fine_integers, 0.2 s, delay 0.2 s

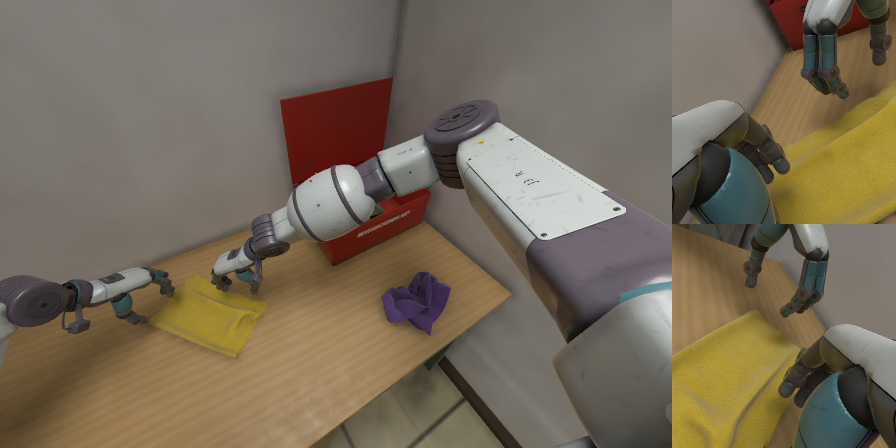R 570 175 878, -1 5 -100, 36 93 4, 64, tips 21 16 153, 30 100 154, 6 100 154. L 553 393 894, 2 -4 -100, -83 56 -4, 63, tips 21 -16 153, 30 -99 155, 6 -100 155. Base. Head -12 45. Camera 116 -16 1545, 69 -15 -71, -21 -98 0
57033,17514,87771,-5780,-30655,-764,6377,2110,1591,15293,2986,10008,15441,621,10007,15429,55335,39348,89382,14733,-27662,722,6317,2146,-1612,15342,3000,-9949,15484,568,-9989,15469,0,0,0,-2114,7861

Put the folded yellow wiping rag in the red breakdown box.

57736,18097,87700,-5635,-30491,-766,6894,2108,1318,15293,2985,10175,15442,621,10175,15429,53051,38574,89404,18630,-25027,810,6752,2135,-1449,15344,3001,-10147,15484,567,-10158,15473,4,0,1,-2124,7857
